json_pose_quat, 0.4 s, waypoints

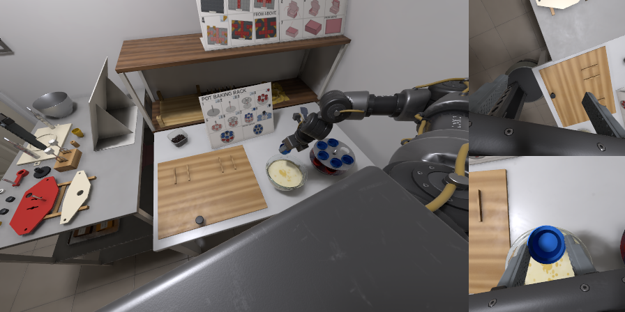R 421 -443 943, 35 0 -94, 0 -100 0, 51. L 460 301 1242, 0 0 -100, 72 -69 0, 110. Base. Head -26 54. Camera 116 -31 1511, 53 -25 -81, -43 -90 0
{"right": {"position": [0.421, -0.443, 0.943], "rotation": [0.002, -0.984, -0.002, -0.178], "gripper": 0.051}, "left": {"position": [0.460, 0.301, 1.242], "rotation": [0.001, 0.920, 0.391, 0.001], "gripper": 0.110}, "base": [0.000, 0.000, 0.000], "head": [-0.449, 0.948]}

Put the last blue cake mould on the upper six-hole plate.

{"right": {"position": [0.379, -0.603, 0.942], "rotation": [-0.031, -0.968, 0.177, -0.176], "gripper": 0.040}, "left": {"position": [0.460, 0.300, 1.242], "rotation": [0.000, 0.921, 0.391, 0.002]}}
